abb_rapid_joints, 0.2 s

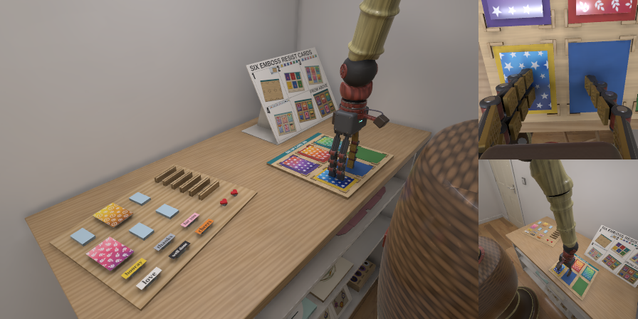R joints 38 24 61 77 2 19 -38, 417 -298 30, 0 1 -100, -5 -100 -1, 71. Torso joints 410. Base. Camera 119 435 489, 61 -62 -49, -73 -68 -5
MoveAbsJ [38.1,23.5,60.8,77.0,2.3,19.0,-37.5], vmax, fine, tool0;
g_MoveTo 71.3;
Set_torso [410.1];
Set_base [0.0,0.0,0.0];

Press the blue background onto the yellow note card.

MoveAbsJ [37.6,22.6,60.9,77.7,0.1,18.7,-35.0], vmax, fine, tool0;
g_MoveTo 69.9;
Set_base [0.0,-0.1,0.0];
